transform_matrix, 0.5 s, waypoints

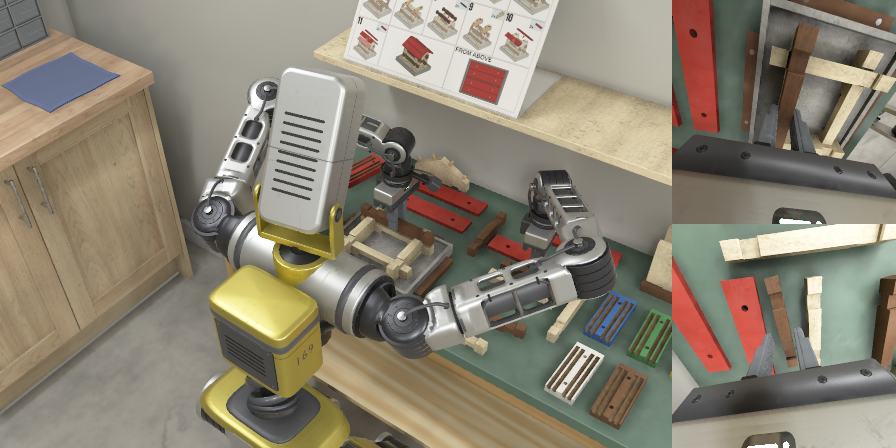R 483 -261 56, 0 0 -100, -99 -12 0, 28. L 405 48 72, 0 0 -100, -100 0 0, 17. Base. Camera -650 -665 1198, 57 48 -66, 62 -79 -4
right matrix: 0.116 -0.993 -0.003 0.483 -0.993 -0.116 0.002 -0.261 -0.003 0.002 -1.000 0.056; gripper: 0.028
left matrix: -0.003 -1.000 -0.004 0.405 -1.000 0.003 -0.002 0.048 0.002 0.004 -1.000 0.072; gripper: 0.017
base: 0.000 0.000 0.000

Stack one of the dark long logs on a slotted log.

right matrix: 0.117 -0.993 -0.003 0.483 -0.993 -0.117 0.002 -0.260 -0.003 0.002 -1.000 0.056
left matrix: -0.003 -1.000 -0.003 0.405 -1.000 0.003 -0.002 0.049 0.002 0.003 -1.000 0.066; gripper: 0.000
